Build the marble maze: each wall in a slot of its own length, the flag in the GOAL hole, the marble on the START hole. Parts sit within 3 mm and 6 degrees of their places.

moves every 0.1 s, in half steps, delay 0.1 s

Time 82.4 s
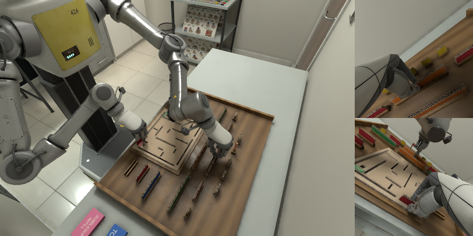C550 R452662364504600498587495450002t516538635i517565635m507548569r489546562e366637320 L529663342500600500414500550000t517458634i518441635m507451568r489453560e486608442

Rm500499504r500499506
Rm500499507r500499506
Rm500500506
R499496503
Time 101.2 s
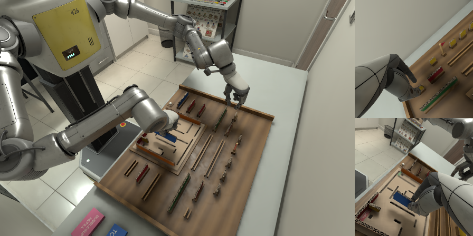C550 R479651360491600499550505587000t517542634i518559635m507549568r489547560e392606308 L553648393499600499421500561006t516466635i517433636m507454580r489456571e500606493

Rt501512496 L525544500503478497500e493516466
Rt501512496 L511540501501490497500
Rt501512496 L501524502
Rt501512496
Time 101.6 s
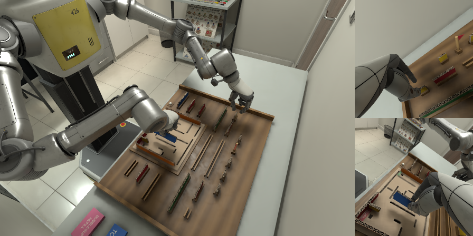C550 R479651360491600499550505587000t517542634i518559635m507549568r489547560e391606308 L558656393500600500413500550007t516466635i517433636m507453580r489456571e499609487

Rt501512496 L498500501500500500500
Rt501512496 L498498501
Rt501512496
Rt501512496
R498498501t500512496
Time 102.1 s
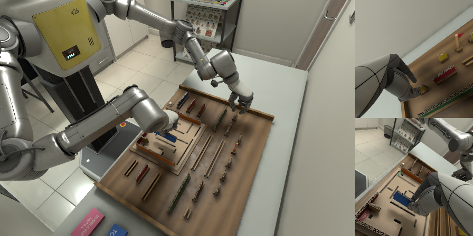C550 R479651360491600499550505587000t517542634i518559635m507549568r489547560e391606308 L558656393500600500413500550007t516466635i517433636m507453580r489456571e498610487

R497498499t500512496
Rt500512496 L496496499
Rt500512496
Rt500512496
Rt500512496
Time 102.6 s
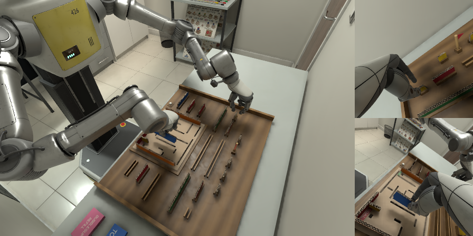C550 R479651359491600499550505587000t517542634i518559635m507549568r489547560e391606308 L558656393500600500413500550007t516466635i517433636m507453580r489456571e498610487

Rt500512496
R496504501t500512496 L499506503
R497516503t500512496 L501522502
R497526503t500512496 L501532502t501496500i500504500
R499530503t500512496 L499530503t501494500i500505500
R498526501498500501500t500512496 L499520503i500506500
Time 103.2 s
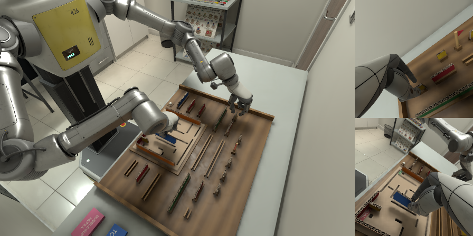C550 R479654360491600499550505587000t517542634i518559635m507549568r489547560e391608308 L558660393500600500413500550006t516465635i517433636m507453580r489456571e497612486

R497518503494500502500t500512496 L498512501t501495500i501506500
R497512505494500502500t500512496 L498504501t501495500i501506500
R497508505t500512496 Lt501497500i501506500
R499506503t500512496 Lt500496498i500505498
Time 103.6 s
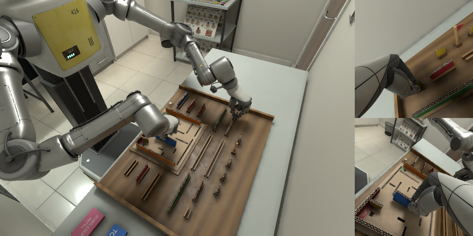C550 R478658360490599497550508586000t517542634i518559635m507549568r489547560e391609309 L558663393500600500413500550000t517459635i518440636m507453580r489456571e497613486

R503504501t500512496 Lt501491497i502510496m500500497r500500497
Rt500512496 Lt501486494i502512494
R503500501502500499500t500512496 Lt502484494i502509495m500500496r500500497
R502502499505500496500t500512496 Lt502485495m500500497r500500497
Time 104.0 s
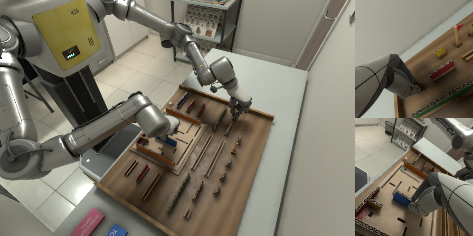C550 R479660360489599497550508586000t517542634i518559635m507549568r489547560e392610310 L558664393500600500413500550000t517460635i518443636m507453578r489456569e497613486

R499502498506500494500t500512496 Lt501488496i502512495m500500497r500500497
R496504495508500491500t500512496 Lt501489496m500500497r500500497
R492508494506500487500t500512496 Lt501489496m500500497r500499497
R491510497506500485500t500512496 Lt501489496m500500497r500499497
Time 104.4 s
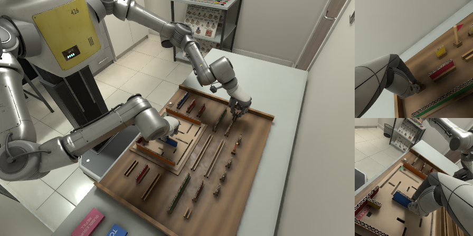C550 R479660360493600500550503587000t517542634i518559635m507549568r489547560e390612310 L558664393500600500413500550000t517458634i518441635m507452574r489456565e497613486

R491510497506500485500t500512496 Lt501489496m500500497r500499497
R493506498505500490500t500512496 Lt501489496m500500497
Rt500512496 Lt501489496m500500497r500499498
R496500501t500511496 Lt501489496m500499498
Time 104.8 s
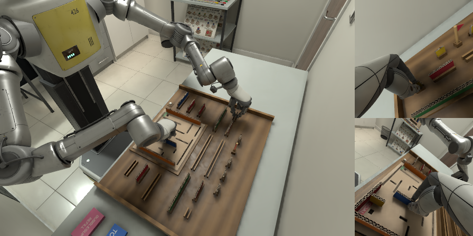C550 R478662359502600504550495587000t517542634i518559635m507549568r489547560e384615309 L558664393500600500413500550000t517458634i518441635m507452570r489455562e497613486

Rt500511496 Lt501489496r500498499
Rt500511496 Lt501489496m500499499
Rt500506498i501494498 L496488501t501489496
R498498501t500500501i500499500 L494470500t501489496
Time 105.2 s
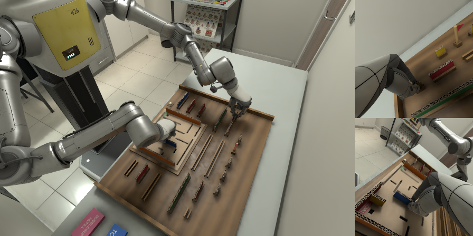C550 R478662359503600505550495587000t517543634i518559635m507549568r489547560e383615309 L558664393500600500413500550000t517458634i518441635m507451568r489453560e497613486

Rt500499500i500501500 L482448498t501489496
L464430493t501489496
Rt500499499i500501499 L439436489499500503500t501489496e508482506
Ri500501500 L413458481497500505500t500489496e501498502
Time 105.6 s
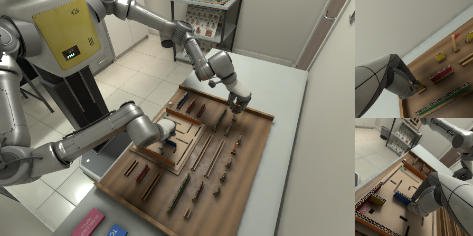C550 R478662359502600505550495587000t517541634i517561635m507549568r489547560e383615308 L555655392500600500413500550000t517458634i518441635m507451568r489453560e498611488

R499490503t499497500i499504500 L391482476497500505500t500489496e492516496
R499478503 L372494471496500508500t500489496e486530490
R501466497500502500500m500499503r500499503 L363498468496500508500t500489496e482534483
R506462492500508500500t500498500i500501500m500499505r500497507 L358500467496500508500t500489496e480536473
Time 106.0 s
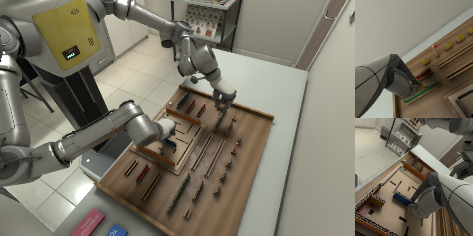C550 R478660360502600505550495587002t517538634i517564635m507549568r489547560e383614308 L535649387497600497413499550000t517458634i518441635m507451568r489453560e497613489

R517470482500518500500t500496500i500502500m500499508r500497507 L356502468496500508500t500489496e478538465
R530486469500528500500i500502500m500499507r500498507 L356502466496500508500t500489496e475538458
R545494451498542501500m500501504 L365500467496500508500t500489496
R559498438499558503500m500500502r500500503 L379500471498502507500t500489496
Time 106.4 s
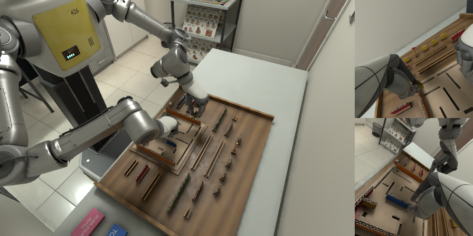C550 R482655356503600505559495580006t516535634i517566635m507547575r489544568e384612307 L506649381493600494413497549000t517458634i518441635m507451568r489453560e492621483

R571498428499568503500m500500502 L399502477497502505500t500489496
R577498421498574501500m499500502 L425500483t500489496
R581498416498578501500m499500502 L449504492499500504500t500489497
R583498415496580501500m500500502 L472508497t500489497
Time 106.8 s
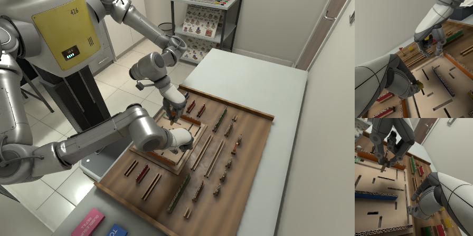C550 R495655341502600503588497547007t516534634i517567635m507547578r489544571e387613309 L485649376491599492414496550000t517458633i518442635m507451568r489453560e487627475

R583498415496580501500 L489508499t500489496
R582498418496578501500m500500501 Lt500489496
R577498421496574501500 L499500503t500489496
R568498431496566499500 Lt500489496
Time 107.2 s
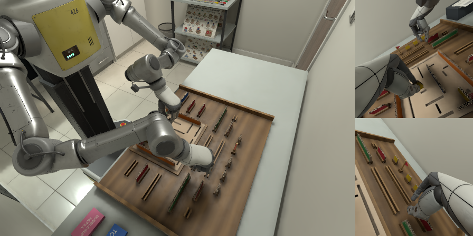C550 R512655323500600503600500493007t516534634i517567635m507547580r489544571e399615317 L482651375489599492414495550000t517458634i518442635m507451568r489453560e486628474

R556498445496554499500 Lt500489496
R539498459496540499500 Lt500489496
R525500475496526499500 Lt500489496
R513506487496514499500 Lt500489496
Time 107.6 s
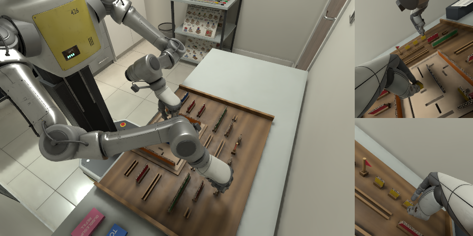C550 R524655310500600502590501456007t516534634i517567635m507547580r489544571e412612325 L482651375489599492414494550000t517458634i518442635m507451568r489453560e486628474

R503508497 Lt500489496
Lt500489496
Lt500489496
Lt500489497
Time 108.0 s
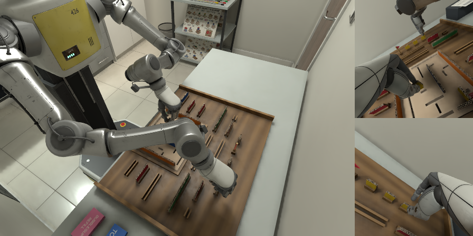C550 R526657309500600500587500450007t516534634i517567635m507547580r489544571e415611328 L482651375489599492414494550000t517458634i518442635m507451568r489453560e486628474

Lt500489497
R498506501 L501506502499502498500t500489496
R498520501 L500518500499504498500t500489496
R498528501t500502500i500497500 L500526500501504497500t500489496
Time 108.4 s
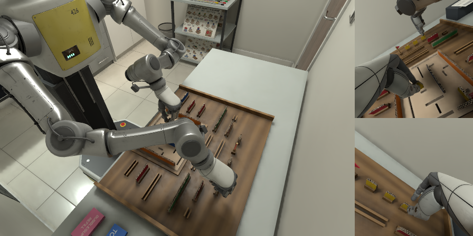C550 R526657308500600500587500451007t516534634i517567635m507547580r489544571e415612328 L482651375489599492414495550000t517458634i518442635m507451568r489453560e486628474

R498528501500502500500t501504500i500496500 L500526500t500489496
R498520501i500496500 L500524500501500502500t500489496
R499510503500500500500t500504500i500495500 L498522501502500506500t500489496e499502504
R499502503t500503500i500496500 L500518500502500506500t500489496
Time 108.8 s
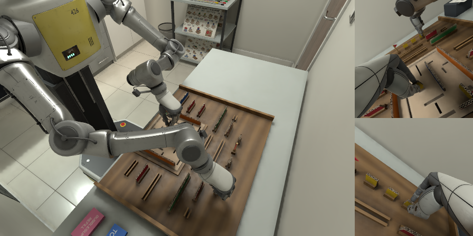C550 R526663308500600500586500450002t516537634i517563635m507547580r489544571e415614330 L482657375490599493415495552000t517458634i518442635m507451568r489453560e484630475

Rt501503500i501495500 L501512502t500489496
Rt501503500i501495500 L501506502t500489497
Rt500499500i501497500 L503502503502500499500t500489497
Rt500504499i500495498m500500499 L503500503501500497500t500489496
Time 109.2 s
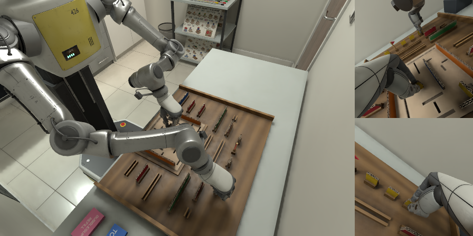C550 R526663308500600500587500450000t517540634i518559636m507547580r489544571e415614330 L482660375487599494415492552000t517458634i518442635m507451568r489453560e484630476

Rt501510497i501491496m500500497r500500497 L500500500502500493500t500489496
Rt502514495i502489495m500500496 L496504499504502486500t500489496i502513495
Rt501513496r500500497 L489506497506502479500t500489496
Rt501513496i502488496m500500497r500500497 L487508498505500477500t500489496
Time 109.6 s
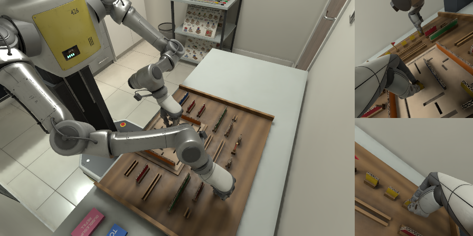C550 R526663308500600500587500450000t517541634i518558635m507547577r489544569e415614330 L483660375492600496415495552000t517458634i518442635m507451568r489453560e484630475

Rt501512496m500500497r500500497 L487508500502500482500t500489496
Rt501512496m500500497r500500497 L490506501500500487500t500489497
Rt501512496m500500497r500501497 L494504502500500494500t500489497
Lt500489496
